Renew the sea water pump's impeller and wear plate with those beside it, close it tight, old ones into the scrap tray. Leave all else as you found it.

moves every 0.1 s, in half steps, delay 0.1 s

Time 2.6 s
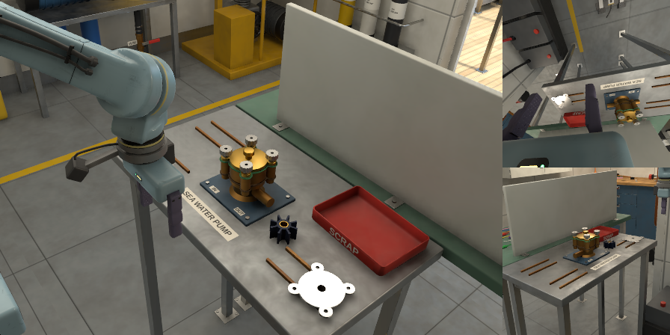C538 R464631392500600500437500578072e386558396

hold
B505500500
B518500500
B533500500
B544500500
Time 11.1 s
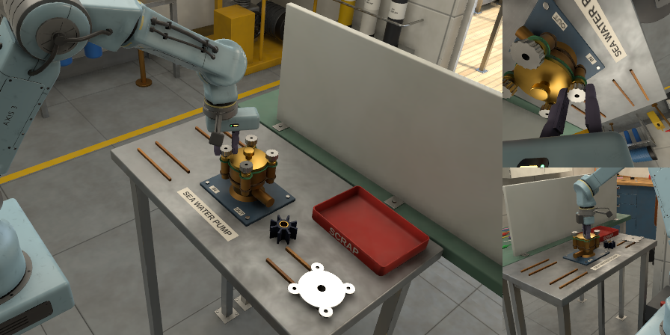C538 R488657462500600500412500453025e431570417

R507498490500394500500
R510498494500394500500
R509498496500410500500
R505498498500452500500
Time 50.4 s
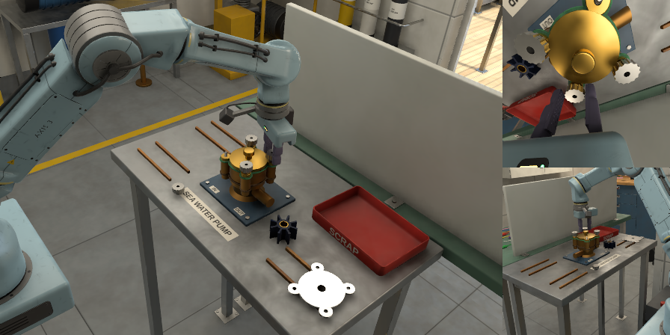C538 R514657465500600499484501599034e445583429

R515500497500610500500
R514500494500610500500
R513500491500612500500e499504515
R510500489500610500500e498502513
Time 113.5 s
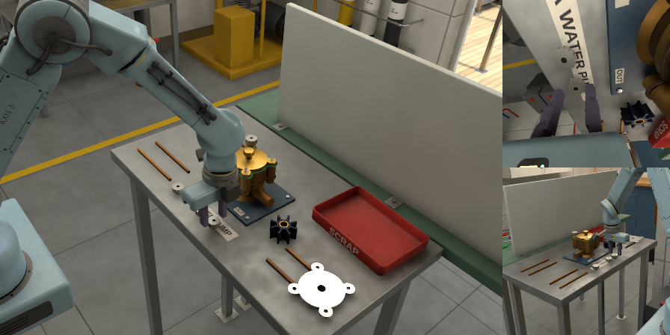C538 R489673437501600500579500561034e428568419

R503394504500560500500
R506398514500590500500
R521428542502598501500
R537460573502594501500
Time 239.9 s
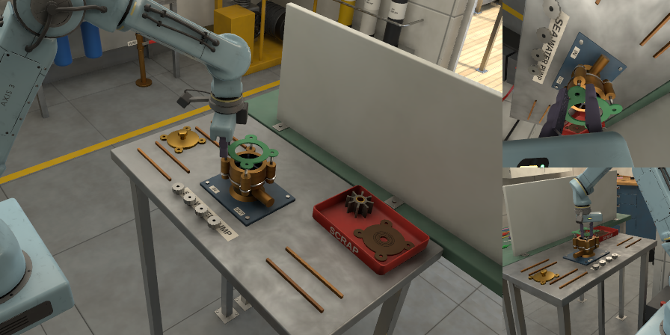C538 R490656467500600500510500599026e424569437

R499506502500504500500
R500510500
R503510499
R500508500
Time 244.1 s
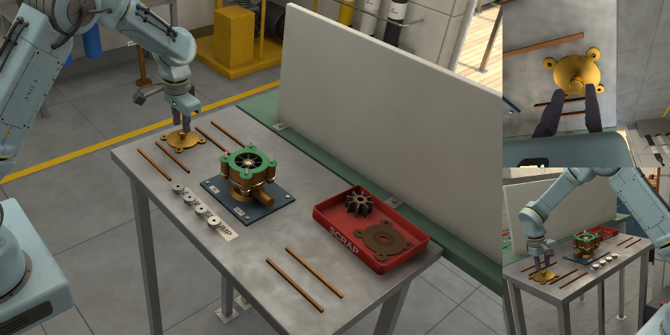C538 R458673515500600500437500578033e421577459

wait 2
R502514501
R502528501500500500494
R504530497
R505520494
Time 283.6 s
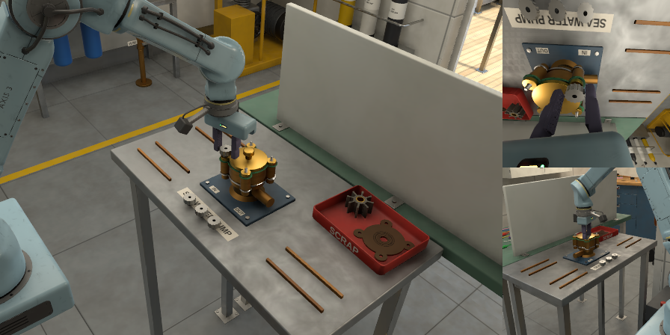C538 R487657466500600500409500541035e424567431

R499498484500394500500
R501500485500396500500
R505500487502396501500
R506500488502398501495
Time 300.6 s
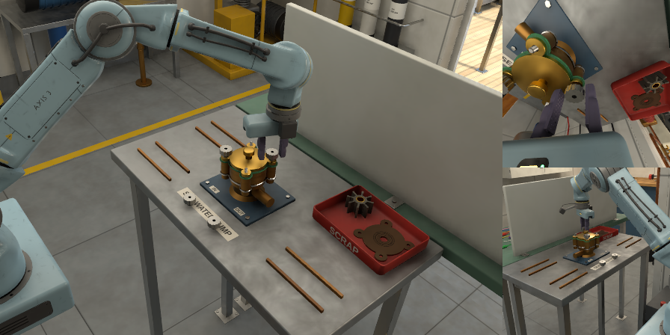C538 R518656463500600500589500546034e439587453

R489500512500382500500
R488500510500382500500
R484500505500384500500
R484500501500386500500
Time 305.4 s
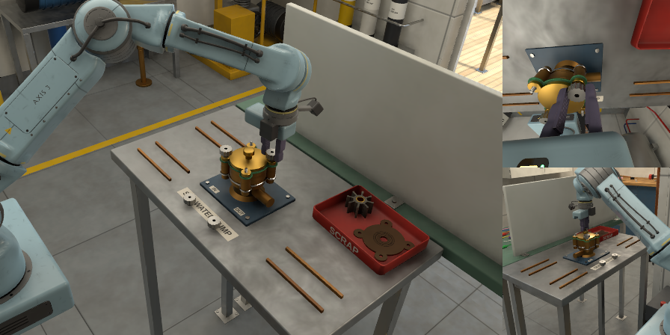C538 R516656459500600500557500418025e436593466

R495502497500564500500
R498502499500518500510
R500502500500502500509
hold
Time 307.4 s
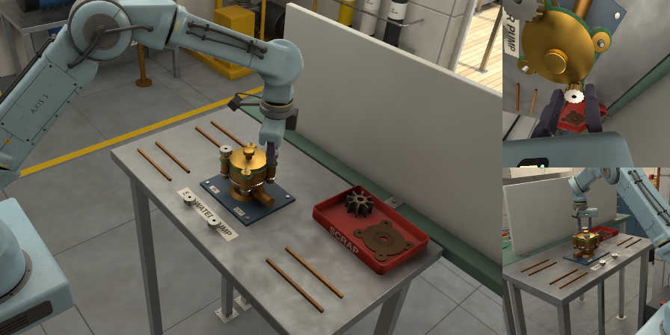C538 R514657466500600500497500600034e439582445

R485500495500386500500
R487500491498388499500
R489498490498390499500
R490500488500392500500
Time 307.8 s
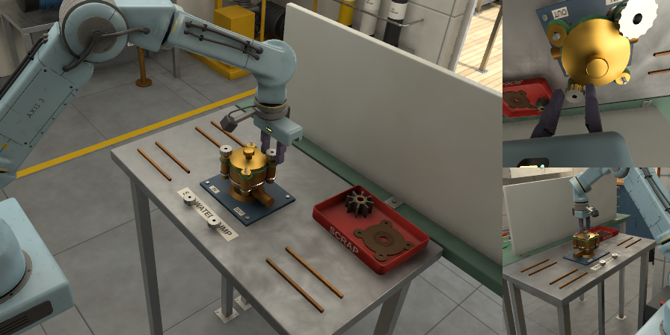C538 R511656464500600499422501562034e439579438

R494502486500392500500
R497500485500392500500
R500498487500394500500
R503500486500394500500
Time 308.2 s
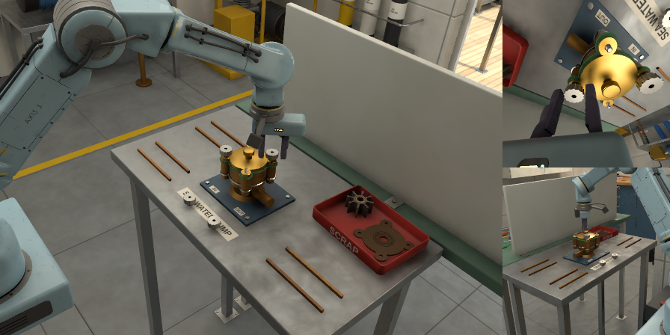C538 R511657461500600500401500484034e440578430

R506500488500396500496
R512500490500398500500
R512500495500414500484
R506500496500450500500
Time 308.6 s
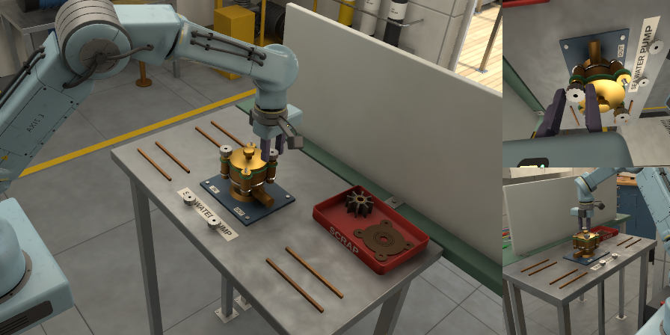C538 R513657459500600500441500419026e443580425

hold
R500500500
hold
R500500500500500500490
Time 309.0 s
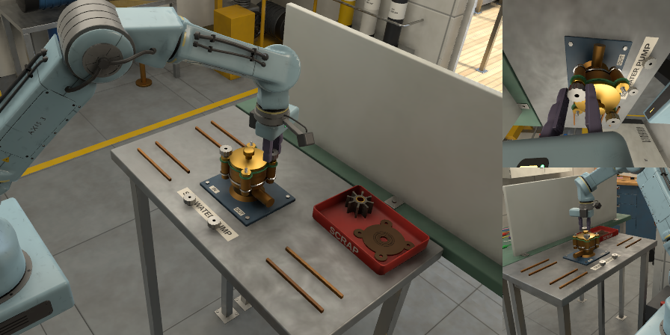C538 R513657459501600500444500417025e443580424

hold
hold
R496500503500546500500
R494502508500590500500
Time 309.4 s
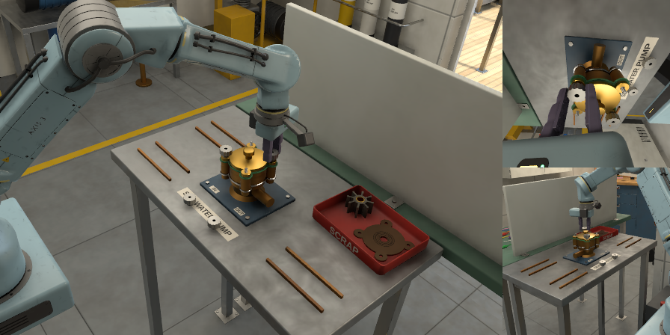C538 R513657459500600500433500426025e443580425

R495502511500606500500
R496502512500606500500
R499502511500606500500
R501502512500604500500
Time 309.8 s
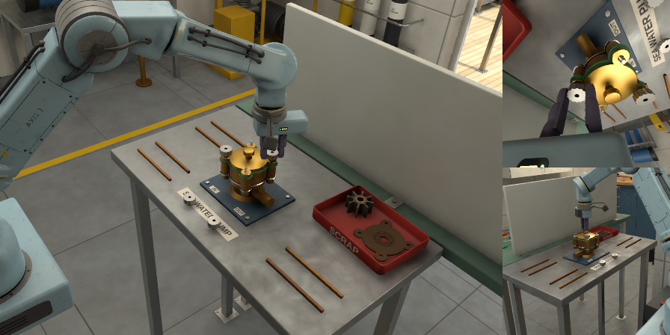C538 R512656461500600500400500497025e440579432

R504502511500608500500
R505502512500610500500
R507502508500608500500
R510502507500610500500
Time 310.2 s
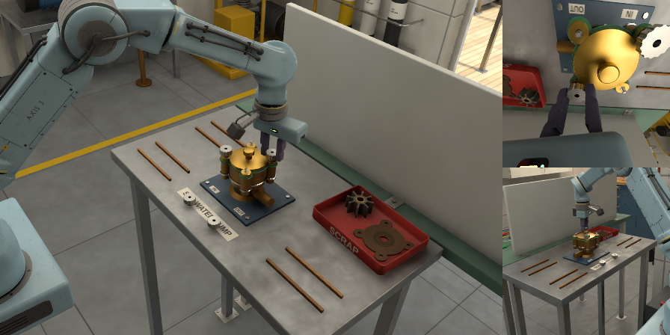C538 R512656464500600500431500572025e439580439

R511502505500612500500
R512502504500612500500e496516538
R511502501500612500500
R512502499500614500500
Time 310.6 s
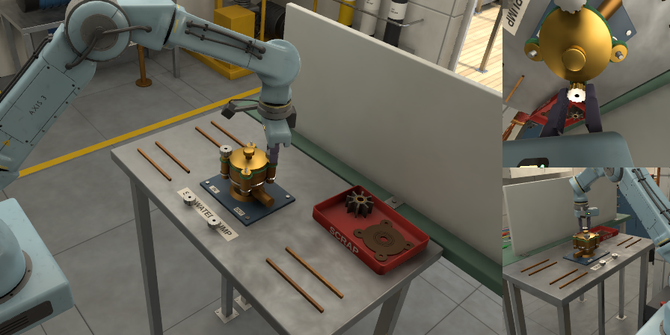C538 R515656465500600500509500600025e439583446

R511502496500616500500
R510502494500618500500
R507502490500616500500
R505502489500616500500
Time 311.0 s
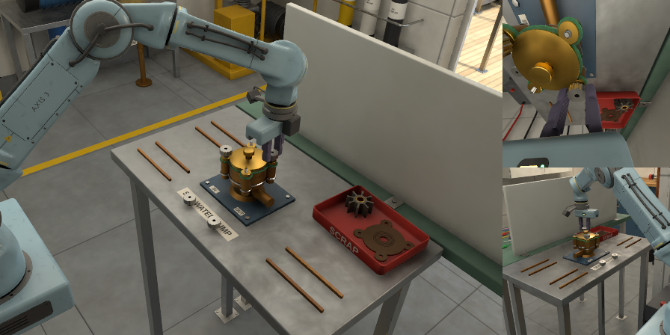C538 R517656463500600500583500556025e438586453

R504502488500616500500
R499502488500618500500
R497502487500616500500
R495502488500618500500
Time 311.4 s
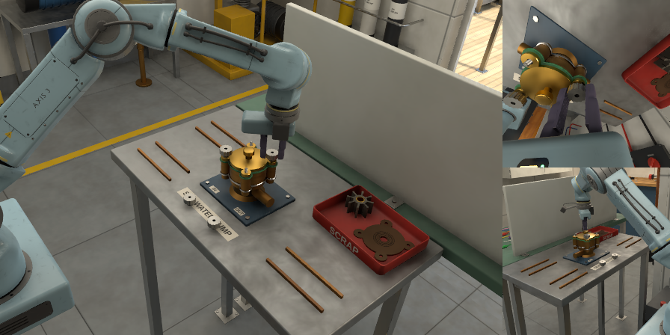C538 R518656461500600500596500471025e437590459

R494504490500616500500
R490504493500616500500
R489502495500604500500e490526542
R495502497500562500500e493518528
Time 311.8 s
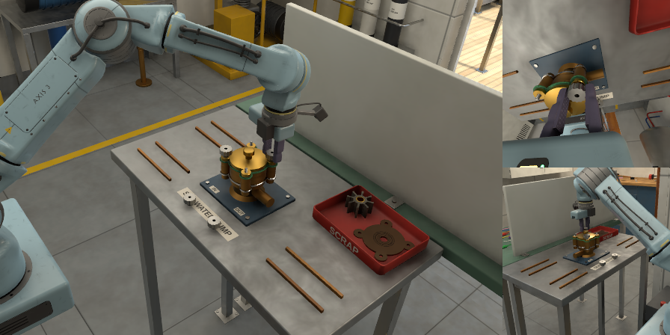C538 R516656459500600500540500409025e435595467

R498502499498520499510
R500502500500502500509
R499502502500500500500
hold
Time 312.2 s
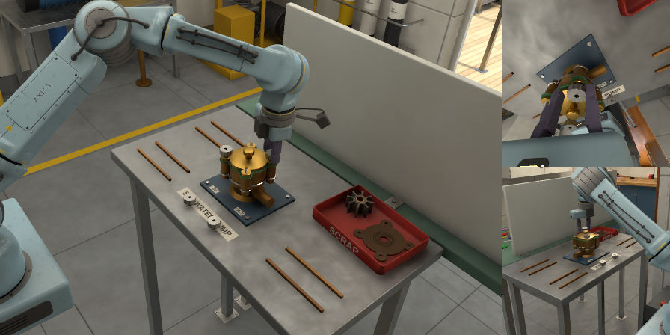C538 R516657458500600500532500405034e435595469

R501502503500488500500
R508502502500444500500
R514500503500402500500
R512498506500384500500
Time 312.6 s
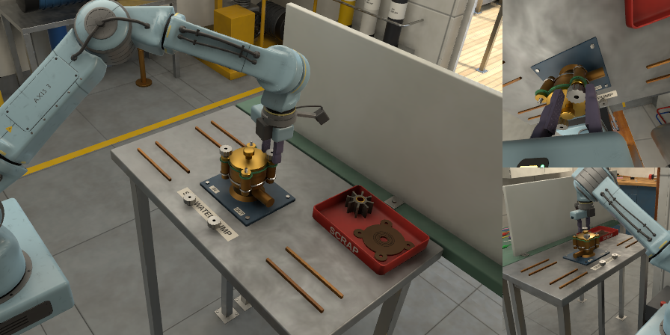C538 R517657459500600500566499425034e437593465

R510498512500384500500
R506500514500384500500
R503500515500384500500
R499498515500382500500
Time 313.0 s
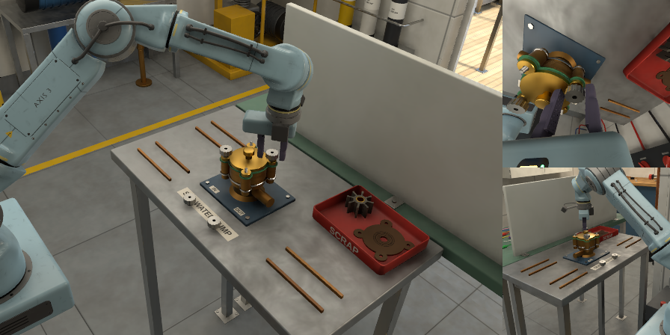C538 R519657462501600500600499504034e439589457

R496500516499384502500
R491500513499386502500
R489500512500384500500
R487498509500382500500
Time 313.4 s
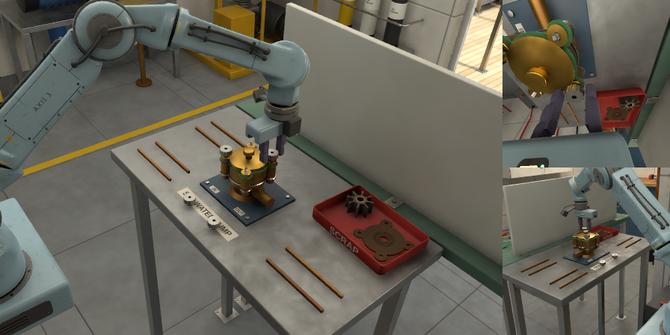C538 R517657465500600500559500581034e439586450

R486500506500384500500
R483500503500384500500
R483500498500384500500
R485500495500384500500
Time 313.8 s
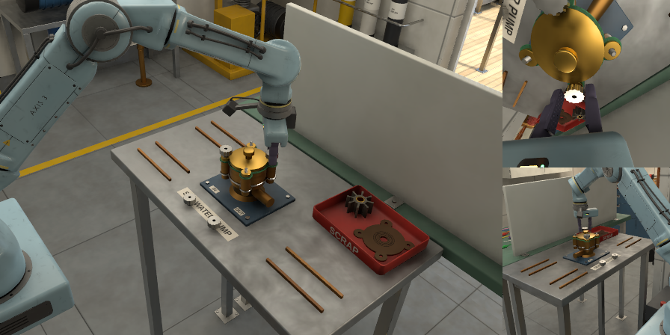C538 R514657465500600500475500597034e439582443

R486500493500388500500
R489500490500390500500
R491500487500390500500
R494500486500392500500
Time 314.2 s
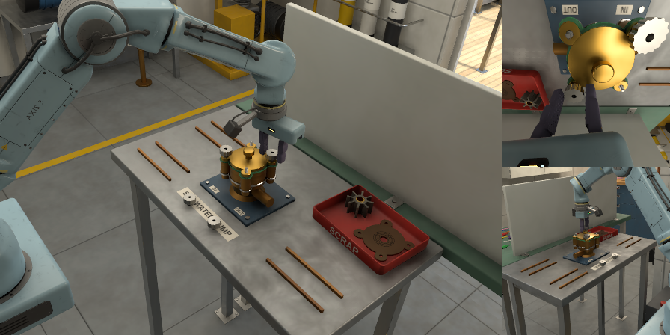C538 R511657463500600500411500545034e439579436

R497500485500392500500
R500500487500396500500
R503498486500396500500
R506500488500394500496
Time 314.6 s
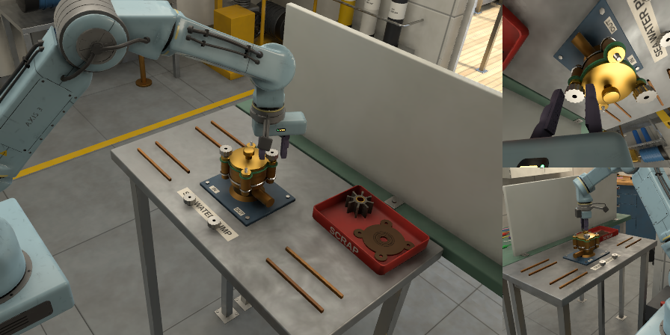C538 R511657460500600500406500465034e441579429

R511500492500398500500
R512500495500412500486
R506500496500450500500
R503500499500486500500
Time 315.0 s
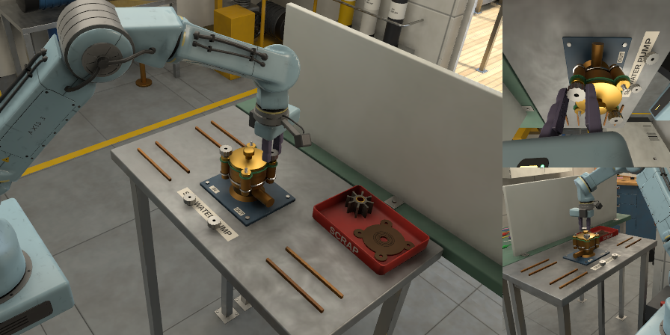C538 R513657459500600499443500418026e443580424

hold
hold
R501500498500500500490
hold
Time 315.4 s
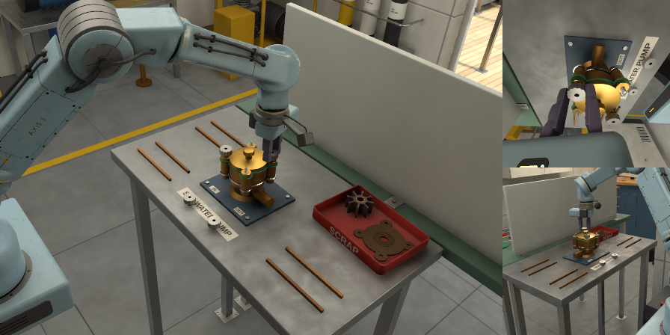C538 R513657459500600500444500417025e444580424

hold
R498502504500546500500
R495502506500592500500
R495502509500604500500
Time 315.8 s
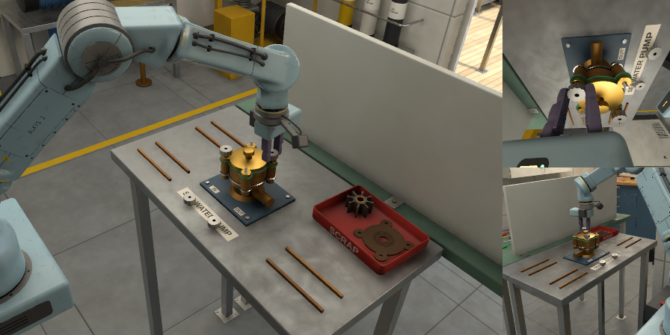C538 R512657460500600500419500441025e442580427

R497502510500604500500
R499502511500606500500
R502502510500608500500
R504502511500608500500
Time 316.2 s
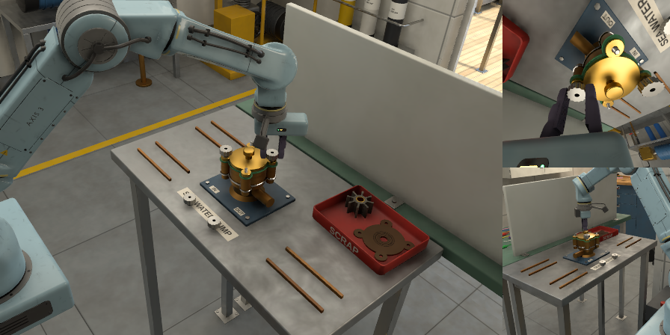C538 R512657462500600500401500517025e440579433

R504502509500610500500
R507502508500610500500
R508502506499610502500
R509502505499612502500
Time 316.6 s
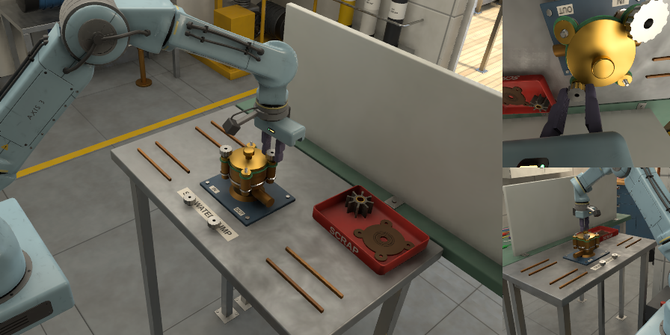C538 R513657464500600500447500585025e439581440

R510502503499612502500
R511502501500612500500e498516539
R510502498500616500500
R509502496500616500500
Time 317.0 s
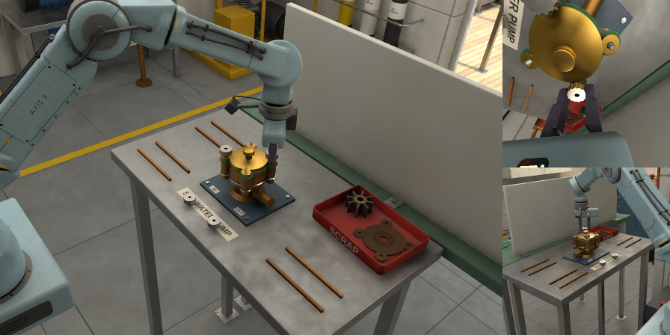C538 R516657464501600500530500595025e439584448

R508502493500616500500
R506502492499618502500
R505504491500618500500
R503504490500618500500
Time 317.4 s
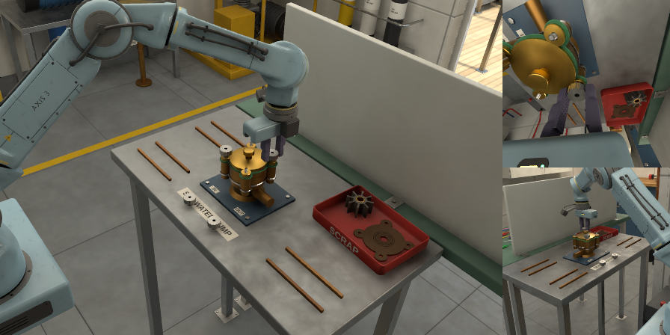C538 R518657462501600499593500537025e438587454

R501504489502618501500
R498504490502618501500
R496504491500616500500
R493504492500614500500
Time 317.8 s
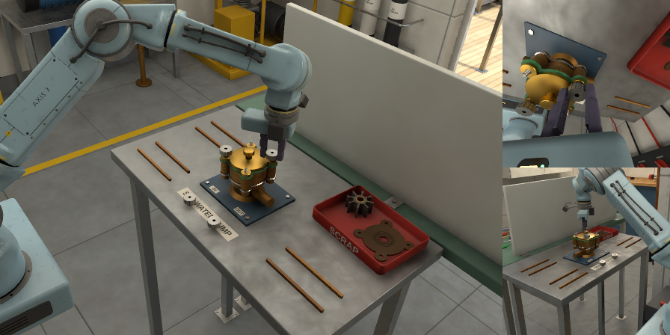C538 R517657460500600500587500451025e437591461

R490504493500618500500
R491504495500606500500
R495504497500562500500
R498504499500520500510
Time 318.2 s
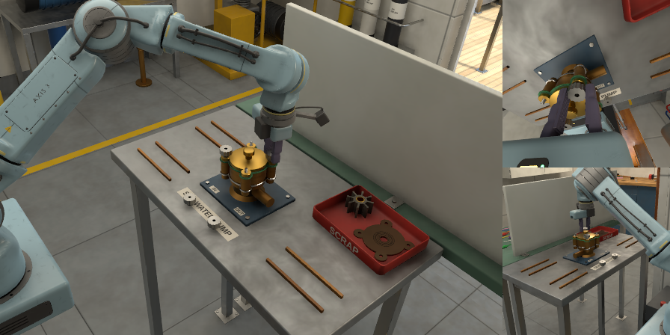C538 R516657459500600500533500406025e435594468

R500504500500504500509
hold
hold
R502500501500486500500
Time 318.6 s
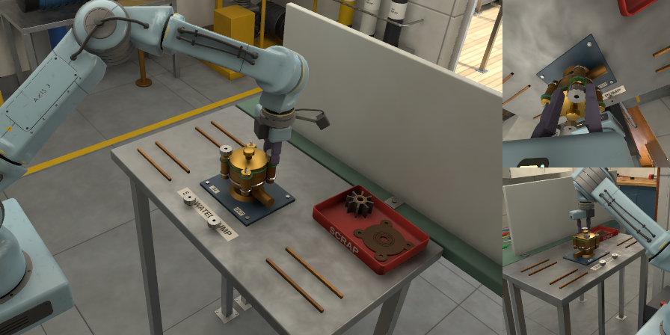C538 R516657458500600500531500405034e435595468

R508500502500444500500
R514498503500404500500
R512498506500388500500
R510500512500384500500
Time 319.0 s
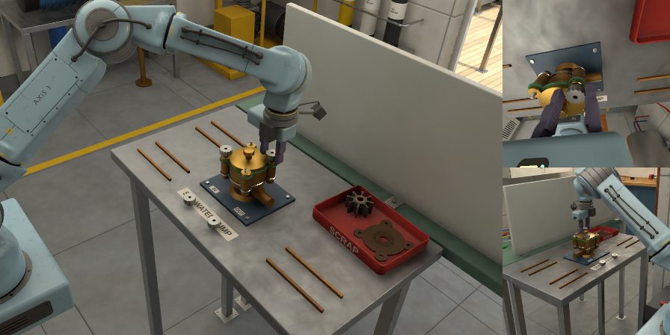C538 R518657459500600500581500441034e437591461

R506500514500384500500
R503500515500386500500
R499500515500382500500
R495500515500382500500e502488479
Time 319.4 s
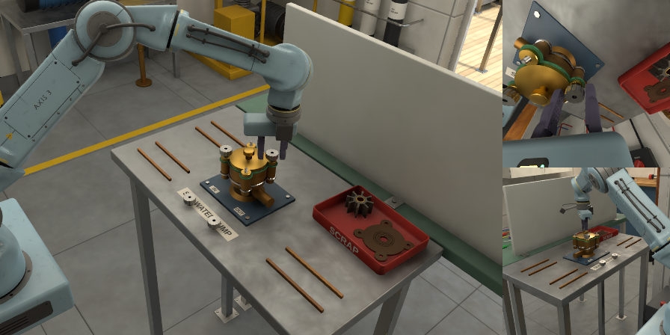C538 R519657463500600500596500527034e439588454

R491498513500386500500
R489500512500384500500
R487500509500384500500
R486500506498384499500
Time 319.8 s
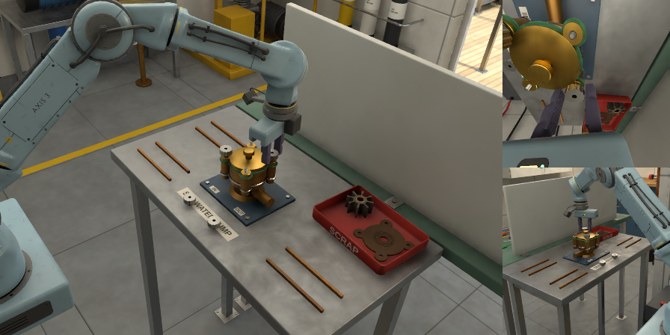C538 R516657465500600500529500596034e439585449

R483498503500384500500
R483500498500386500500
R487500495500388500500
R486500493500388500500
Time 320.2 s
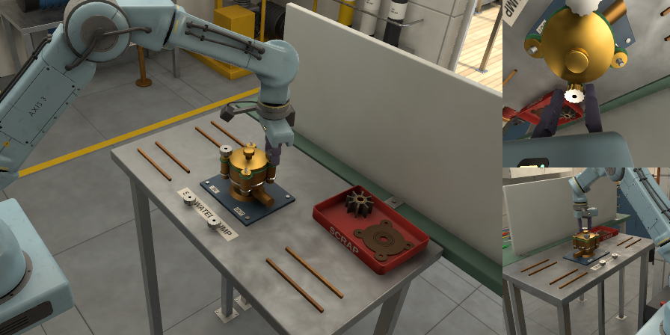C538 R513657465500600500455500589034e439581442

R489500490500390500500
R491500487500390500500
R494500486500390500500
R497500485500394500500
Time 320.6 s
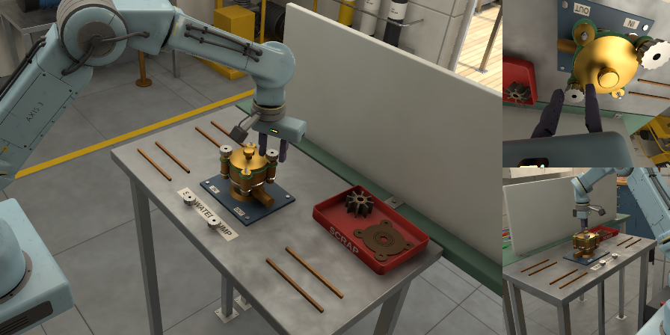C538 R511657463500600500403500525034e439579434

R498500486500394500500
R503500486500396500500
R506498488500396500496
R512500490500398500500
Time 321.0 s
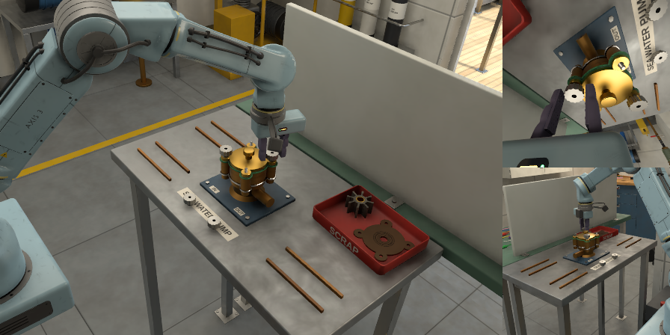C538 R511657460500600499415500447033e442579427

R512500495500412500484
R508500497500448500500
hold
hold
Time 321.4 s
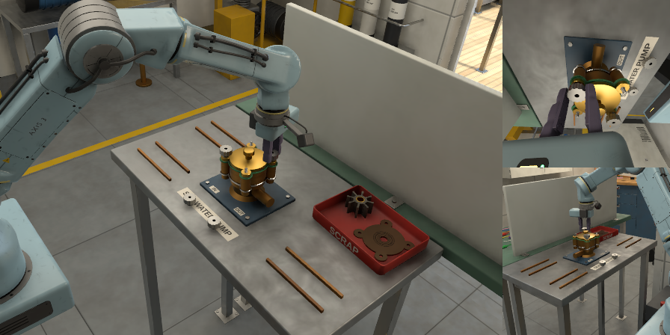C538 R513657459500600499444499417025e444580424

hold
R500500500500502500490
hold
hold
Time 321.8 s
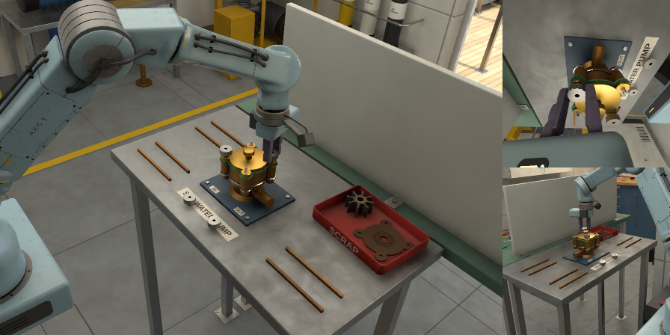C538 R513657459500600499443499418024e444580425

R496500503502544501500
R494502508502588501500
R495502509500602500500
R496502512500604500500
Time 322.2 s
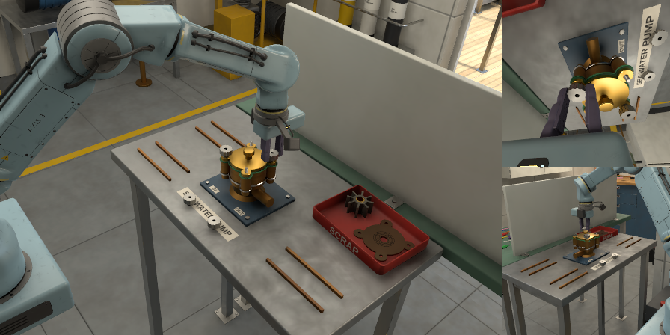C538 R512657460500600500409500458024e442580428

R499502511500604500500
R501502512498608499500
R504502511498608499500
R505502512500610500500
